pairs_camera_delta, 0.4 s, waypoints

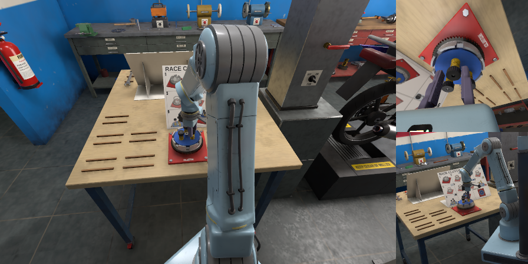R -29 4 748, 0 74 67, -37 63 -69, 35. Head -40 42. Camera 611, 0 -74 -67

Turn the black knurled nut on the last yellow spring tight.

position x=+12 y=+0 z=+0 rotation rx=+0.1 ry=-35.9 rz=-32.5 | head pan=+0.2 tilt=+0.0
